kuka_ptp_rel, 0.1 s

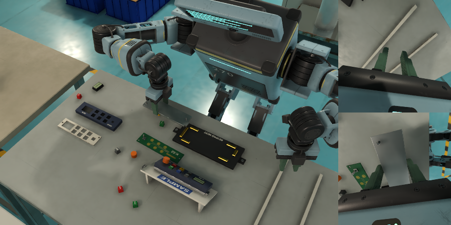R joints 128 46 -82 128 100 -98 -5, 396 -176 60, -1 -1 -100, -100 3 1, 56. L joints 148 65 -96 112 -74 102 -103, 453 339 128, -1 0 -100, -49 87 1, 30. Torso joints 316. Base. Camera 1125 365 1042, -55 -38 -75, -54 84 -3

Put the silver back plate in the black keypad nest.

R: PTP_REL {A1 0.62, A2 -5.22, A3 -0.72, A4 -2.94, A5 -0.13, A6 0.56, A7 2.25}
R: GRIP(45.7)
L: PTP_REL {A1 0.05, A2 0.01, A3 0.03, A4 0.00, A5 0.03, A6 0.04, A7 0.01}
